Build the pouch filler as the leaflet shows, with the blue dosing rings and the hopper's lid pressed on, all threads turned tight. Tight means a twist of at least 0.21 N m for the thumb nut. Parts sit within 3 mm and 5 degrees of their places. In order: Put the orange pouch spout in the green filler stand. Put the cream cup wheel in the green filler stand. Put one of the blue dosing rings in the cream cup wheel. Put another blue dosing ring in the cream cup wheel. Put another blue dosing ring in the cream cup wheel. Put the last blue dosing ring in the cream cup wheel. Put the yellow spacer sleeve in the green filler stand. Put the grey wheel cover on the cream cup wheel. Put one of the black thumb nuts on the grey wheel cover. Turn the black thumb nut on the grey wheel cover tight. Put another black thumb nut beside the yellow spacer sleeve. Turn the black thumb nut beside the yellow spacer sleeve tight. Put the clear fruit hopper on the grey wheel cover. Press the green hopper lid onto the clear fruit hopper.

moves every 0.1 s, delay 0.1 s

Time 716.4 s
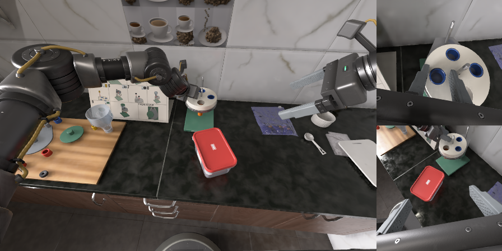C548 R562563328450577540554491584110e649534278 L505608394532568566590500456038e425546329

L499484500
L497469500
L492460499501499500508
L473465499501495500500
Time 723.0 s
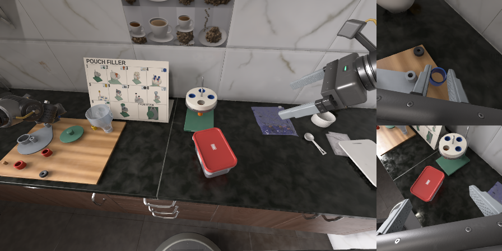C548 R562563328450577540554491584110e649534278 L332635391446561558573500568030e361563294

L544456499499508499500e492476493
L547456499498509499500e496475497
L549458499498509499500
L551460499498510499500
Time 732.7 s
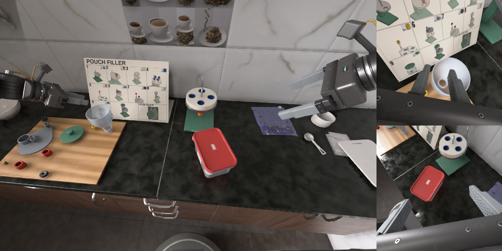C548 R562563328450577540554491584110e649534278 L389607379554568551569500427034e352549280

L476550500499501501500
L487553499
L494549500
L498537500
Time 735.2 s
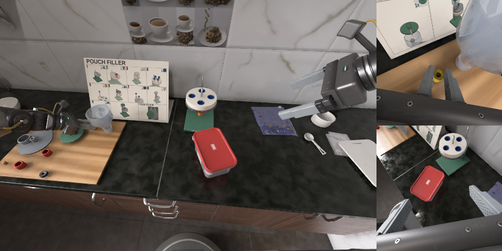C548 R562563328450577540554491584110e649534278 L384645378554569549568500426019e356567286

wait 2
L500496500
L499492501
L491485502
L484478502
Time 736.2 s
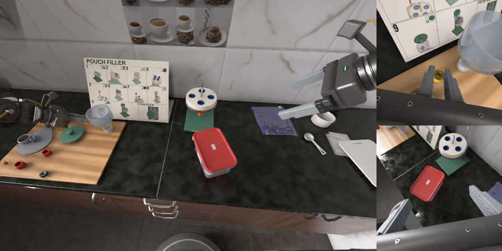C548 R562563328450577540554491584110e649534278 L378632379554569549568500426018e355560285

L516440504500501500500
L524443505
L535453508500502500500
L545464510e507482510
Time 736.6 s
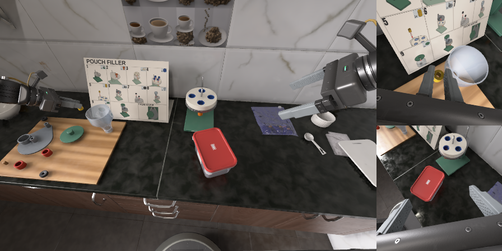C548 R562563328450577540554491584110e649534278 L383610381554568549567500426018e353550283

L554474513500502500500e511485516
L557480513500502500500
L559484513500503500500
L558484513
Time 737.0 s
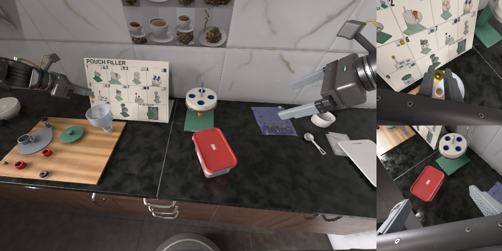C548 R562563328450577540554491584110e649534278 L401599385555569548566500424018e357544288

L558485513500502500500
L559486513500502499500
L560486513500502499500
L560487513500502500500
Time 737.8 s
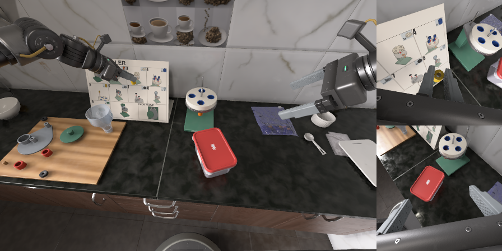C548 R562563328450577540554491584110e649534278 L449588396558569544561499421018e380538311

L560490514500501500500
L559490513
L560491513501501500500
L560493513
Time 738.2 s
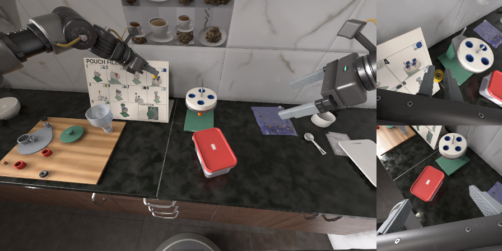C548 R562563328450577540554491584110e649533278 L472584401558569543560499420018e398535321

L559496514
L559500514500500500500
L558504513
L554508512
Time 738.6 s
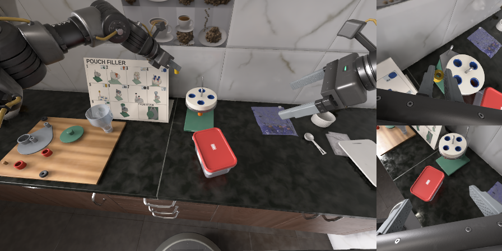C548 R562563328450577540554491584110e649533278 L492583406559569542559500419018e414534326

L544511510
L533514508
L518513504
L507511502
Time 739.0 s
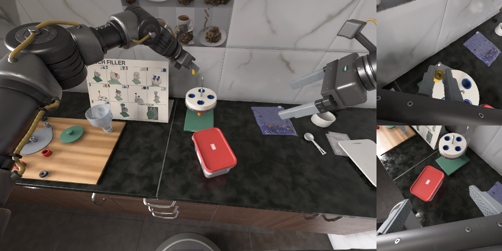C548 R562563328450577540554491584110e649534278 L510586410559569542559500419018e432537329

hold
hold
hold
hold
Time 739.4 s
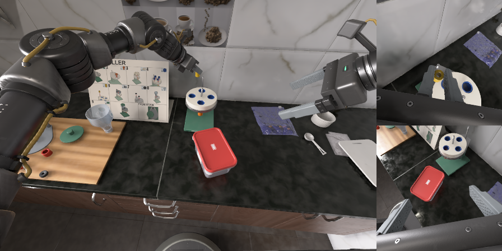C548 R562563328450577540554491584110e649534278 L512589410559569543559500419018e435539329

L504500502
L509501506
L515503510
L518505513
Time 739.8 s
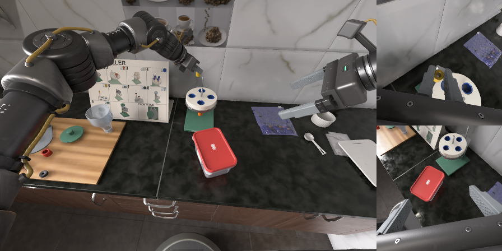C548 R562563328450577540554491584110e649534278 L514590412559569542559500419018e441540329

L515506511
L510507507
L503505503
L500503500500499500500
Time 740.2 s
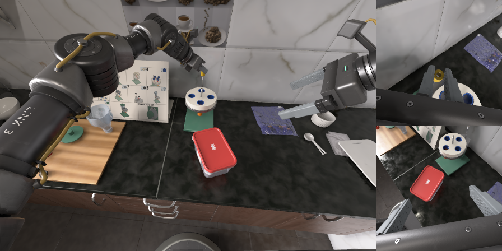C548 R562563328450577540554491584110e648533278 L519592415559569542559500419018e449542328

hold
hold
hold
hold
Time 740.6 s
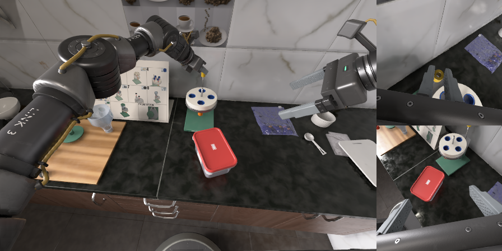C548 R562563328450577540554491584110e649534278 L519592415558569543560500420018e450542329

hold
L499501500
L500504500
L500506500
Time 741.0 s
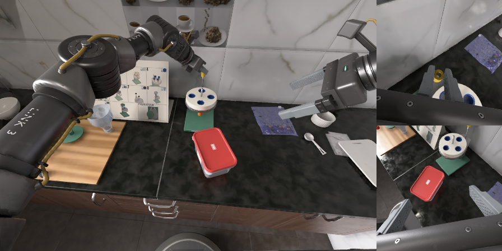C548 R562563328450577540554491584110e649534278 L519592415558569543560500420018e450542328

L500507500
L500506500
L500507500
L500506500
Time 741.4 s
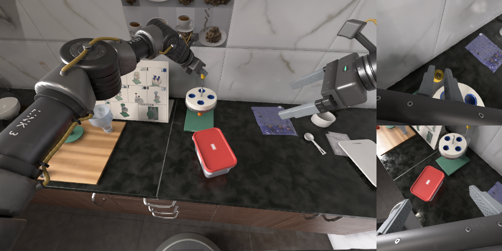C548 R562563328450577540554491584110e649534278 L519595415558569543560500420018e450544329

L500507500
L500507500
L500506500
L500505500
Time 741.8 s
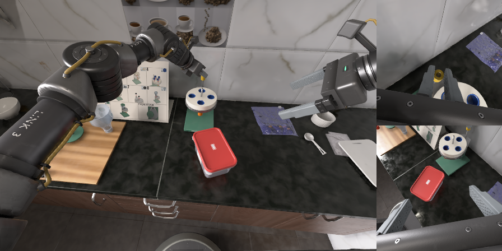C548 R562563328450577540554491584110e649534278 L519597416558569543560500420018e450545329

hold
hold
hold
L500503499
L500507500
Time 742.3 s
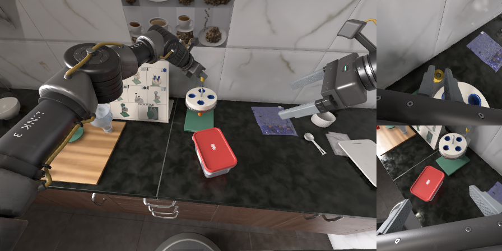C548 R562563328450577540554491584110e649534278 L519598416558569543560500420018e450546329

L500512500
L500515500
L500517499
L500517499
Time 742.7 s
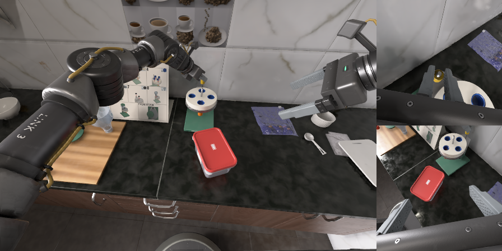C548 R562563328450577540554491584110e649534278 L519603415558569543560500420018e450548329

L500513500
L500508500
hold
L500501499
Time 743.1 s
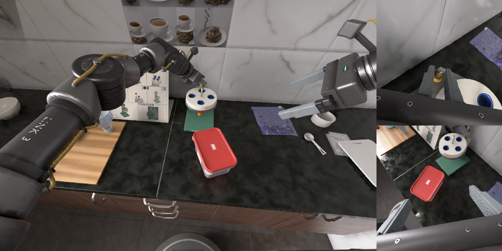C548 R562563328450577540554491584110e649534278 L519608415558569543560500420018e450551329

hold
hold
hold
L500500500500500500510
L500500500500500500507
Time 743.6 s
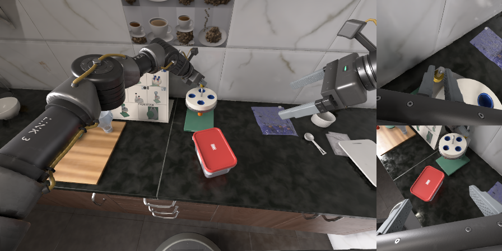C548 R562563328450577540554491584110e649534278 L519608415558569543560500420018e450552329

hold
hold
hold
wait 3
L500492500
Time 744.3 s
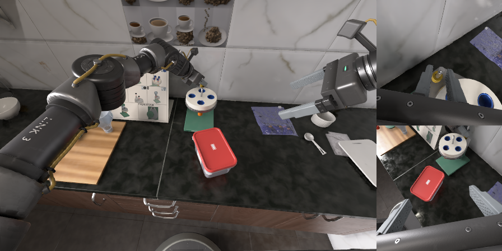C548 R562563328450577540554491584110e649534278 L519608415558569543560500420025e450552329

L499483500
L498468499
L494458498500500500540
L481451494500499500540
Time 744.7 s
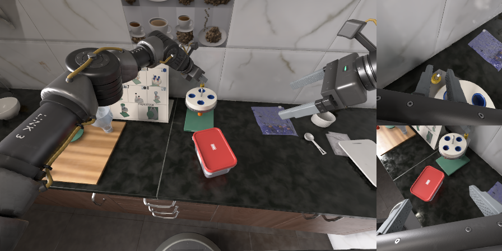C548 R562563328450577540554491584110e649534278 L519600415558569543560500420025e449548329

L467453491500497500540
L455457487500496499540
L450460486500496499540
L447463485500496499536
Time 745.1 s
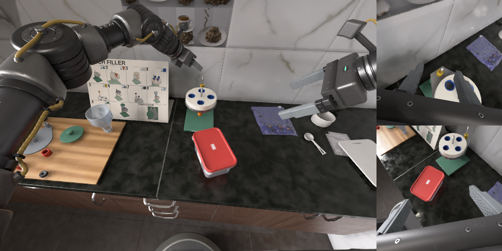C548 R562563328450577540553491584110e649534278 L506583412557569546563500422065e434536329

L447467485500496500500
L444478484500495500500
L442490483500495500500
L438503483500494499500
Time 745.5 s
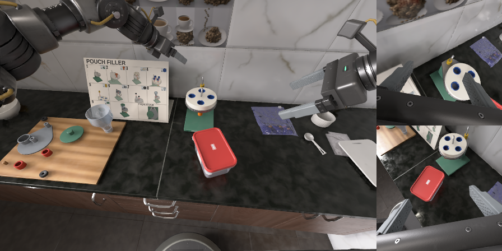C548 R562563328450577540554491584110e649534278 L486572406554568550568500426094e412529324

L437510483500494499500
L439514483500494499500
L440515483500494500500e450509473
L440515483500493500500
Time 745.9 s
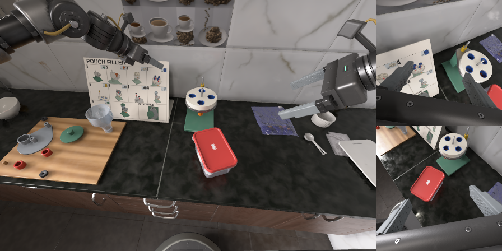C548 R563563328450577540553491584110e649534278 L460576399550567555574500433094e385533313

L440515483500493500500
L439515483500493499500
L439515483500493499500
L439515483500492500500
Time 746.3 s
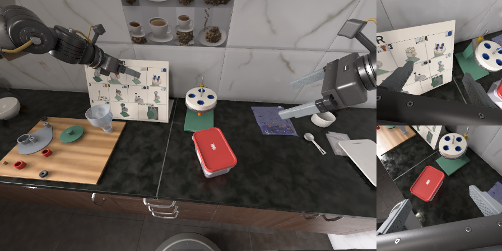C548 R562563328450577540553491584110e649534278 L440581393546567559579500439094e372536305

L440516483500492500500
L441516483500492500500
L440516483500492500500e472511463
L440516483501492500500e474509461
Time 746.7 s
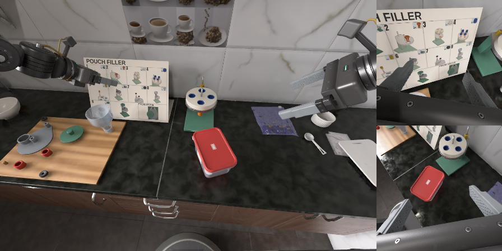C548 R562563328450577540554491584110e649534278 L417587387539566564585500448094e359542291

L439516483501492500500
L440517483501492500500
L440517483500492499500
L440517483500492499500
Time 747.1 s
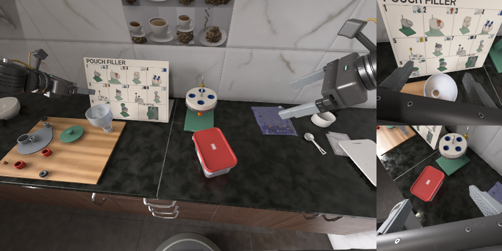C548 R562563328450577540554491584110e649533278 L394593380532565569590500457094e350545276

L439517484500491500500
L440518484501491500500
L440520483501492500500
L442522483501493500500
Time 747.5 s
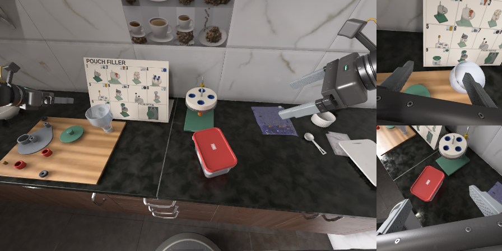C548 R562563328450577540554491584110e649533278 L371600374525565572595500468094e345550264

L442524483500493500500
L443525484500492500500
L443525484501492500500
L444526484501493500500
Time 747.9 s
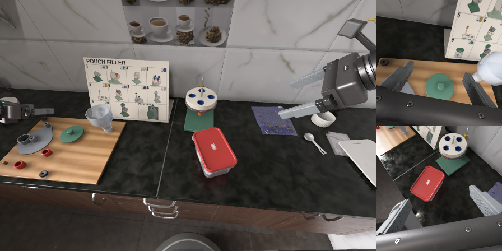C548 R562563328450577540554491584110e649533278 L349609368518564574597500477094e342553255

L443527483501493500500
L444528484501493500500
L445530484501493500500
L451531486500494501500e501506507
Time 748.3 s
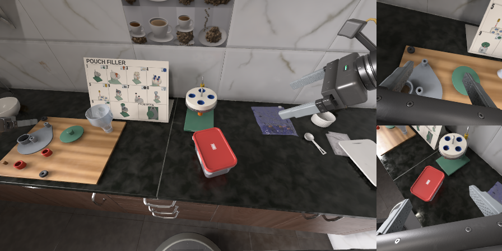C548 R562563328450577540554491584110e649533278 L325621361511563577599499487094e342556252

L459531488500495501500
L474526493
L487522495
L496512498
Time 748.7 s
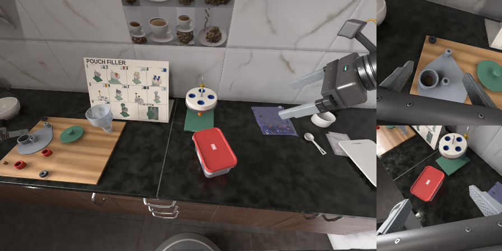C548 R562563328450577540554491584110e649534278 L313630357507563577600500491094e343559255

hold
L500500500
hold
hold
L501503503
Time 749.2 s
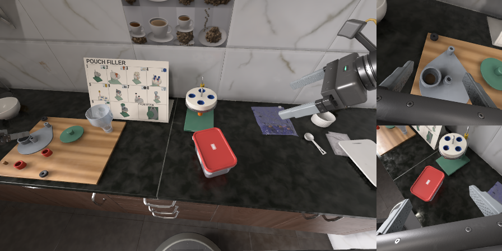C548 R562563328450577540554491584110e649534278 L313633357507563577600500491094e343560256

L501507505
L502516506
L502523505
L502527503
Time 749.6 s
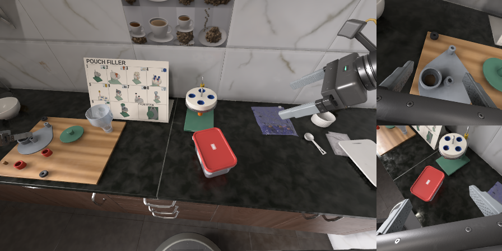C548 R562563328450577540554491584110e649534278 L313636359507563577600500491094e344562258

L500525501
L500519500
L500511500
L500504500
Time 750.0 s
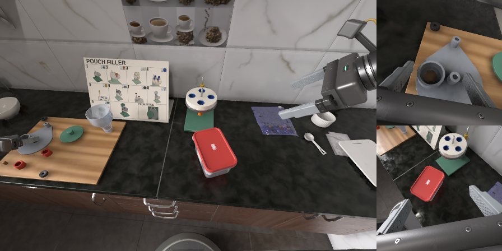C548 R562563328450577540554491584110e649534278 L314646359507563577600500491094e346568263

L500501500
hold
L500500500500500500460
L500500500500500500460
L500500500500500500460
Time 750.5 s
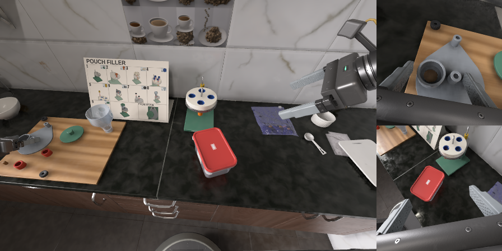C548 R562563328450577540554491584110e649534278 L314646359507563577600500491094e346568263

L500500500500500500460
L500500500500500500490
L500500500500500500490
L500500500500500500490
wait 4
L500496500
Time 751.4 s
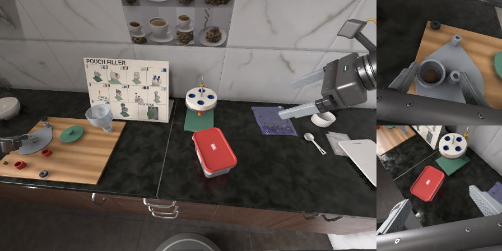C548 R562563328450577540554491584110e649534278 L313646359507563577600500491077e346568263

L501491500
L505481501
L511472502
L521462504
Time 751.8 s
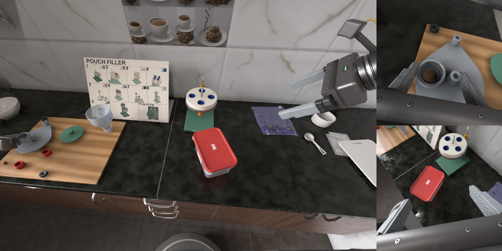C548 R562563328450577540554491584110e649533278 L315640360507563577600500491077e345564260

L531457507500499500500
L539455509
L543456510
L545456510
